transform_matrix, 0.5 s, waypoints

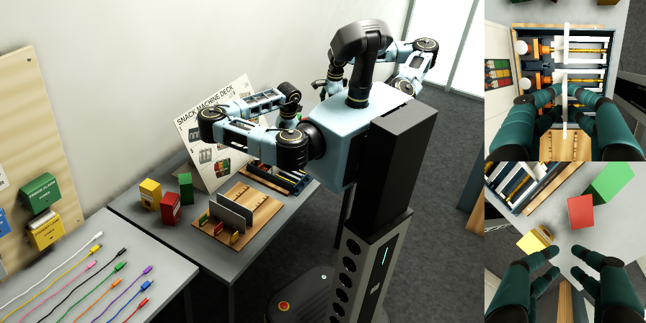R 362 -270 965, 0 0 -100, 92 -39 0, 16, tips 18 -16 131, 19 16 131, -19 16 131, -19 -16 131. L 330 -15 926, 3 -9 -100, -96 -26 0, 1, tips 19 8 131, 19 -9 131, -19 -9 131, -19 9 130. Base. Camera -635 978 1948, 61 -49 -63, -62 -78 1
right matrix: 0.391 0.920 0.000 0.362 0.920 -0.391 0.001 -0.270 0.001 -0.001 -1.000 0.965; gripper: 0.016; thumb: 0.018 -0.016 0.131; index: 0.019 0.016 0.131; middle: -0.019 0.016 0.131; ring: -0.019 -0.016 0.131
left matrix: 0.263 -0.964 0.026 0.330 -0.960 -0.265 -0.092 -0.015 0.096 -0.001 -0.995 0.926; gripper: 0.001; thumb: 0.019 0.008 0.131; index: 0.019 -0.009 0.131; middle: -0.019 -0.009 0.131; ring: -0.019 0.009 0.130
base: 0.000 0.000 0.000

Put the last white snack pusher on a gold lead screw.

right matrix: 0.391 0.920 0.000 0.362 0.920 -0.391 0.000 -0.271 0.000 0.000 -1.000 0.965; thumb: 0.018 -0.017 0.131; ring: -0.019 -0.017 0.131
left matrix: 0.263 -0.964 0.030 0.330 -0.959 -0.264 -0.097 -0.015 0.102 -0.003 -0.995 0.916; gripper: 0.000; thumb: 0.019 -0.003 0.126; index: 0.019 0.008 0.123; middle: -0.019 0.006 0.123; ring: -0.019 -0.004 0.123
